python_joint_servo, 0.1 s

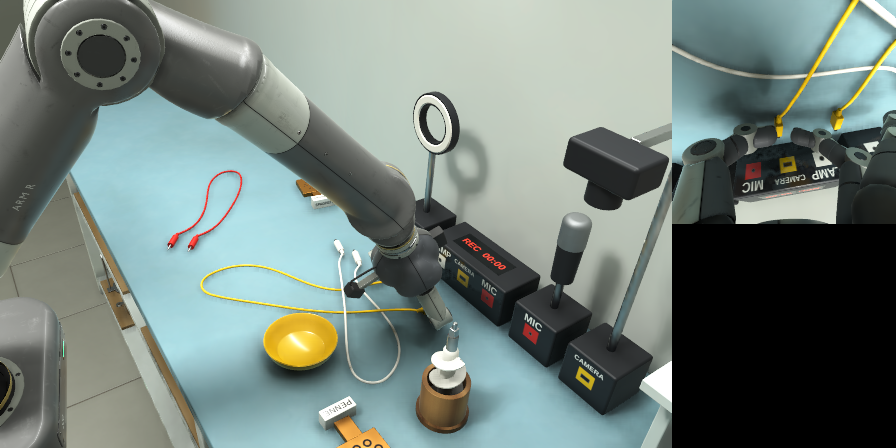R joints 8 33 13 105 1 20 -100, 707 69 22, 41 16 -90, -5 99 16, 16, tips 0 -21 158, 30 124 157, 0 18 160, -30 125 157. Torso joints 621. Base. Camera 317 -575 689, 28 77 -57, 94 -34 0
arm.servo_j([0.137, 0.572, 0.226, 1.841, 0.016, 0.354, -1.745])
arm.gripper.move(0.016)
arm.move_thumb(0.000, -0.021, 0.158)
arm.move_index(0.030, 0.124, 0.157)
arm.move_middle(0.000, 0.018, 0.160)
arm.move_ring(-0.030, 0.125, 0.157)
torso.move(0.621)
base.move(0.000, 0.000, 0.000)

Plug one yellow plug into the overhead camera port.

arm.servo_j([0.127, 0.569, 0.221, 1.839, 0.013, 0.359, -1.738])
arm.move_middle(0.000, 0.019, 0.160)
